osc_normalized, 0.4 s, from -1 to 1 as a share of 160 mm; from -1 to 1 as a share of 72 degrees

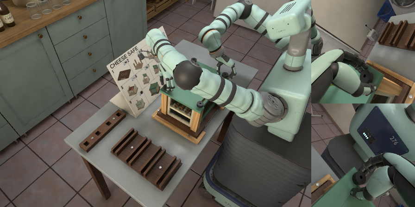R 317 41 209, -1 0 -100, -99 -15 1, 36, tips 11 16 104, 19 65 105, 6 65 105. L 488 268 211, 1 0 -100, 93 -36 0, 34, tips 14 -17 104, 20 -63 105, 5 -63 105. Base. Camera 92 860 917, 40 -52 -76, -80 -60 0

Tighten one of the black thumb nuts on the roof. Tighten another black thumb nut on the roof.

[-0.005, -0.004, 0.001, 0.001, 0.000, 0.009, 0.15, 0.000, 0.000, 0.000, 0.001, -0.016, 0.000, -0.004, -0.011, 0.002, -0.007, -0.002, 0.006, -0.001, -0.001, 0.015, 0.15, 0.000, 0.000, 0.000, 0.000, 0.000, 0.000, -0.003, 0.009, 0.008, 0.000, 0.000, 0.000]
